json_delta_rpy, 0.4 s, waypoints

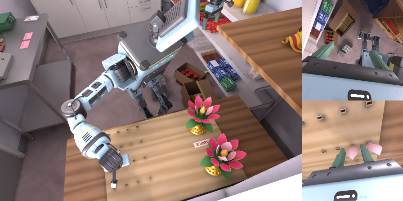R 438 -542 63, -16 8 -98, -43 -90 0, 46. L 213 362 341, 0 0 -100, 0 -100 0, 110. Base. Camera 737 -523 890, -49 34 -81, 65 76 -7

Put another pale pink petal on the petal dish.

{"right": {"position": {"x": -0.7, "y": 0.0, "z": -3.5}, "rotation": {"roll": -0.4, "pitch": -0.6, "yaw": 0.0}, "grip": 0.27}, "left": {"position": {"x": 0.3, "y": 0.5, "z": -0.3}}, "base": {"forward": 0.0, "left": 0.7, "turn_left": 0.0}}
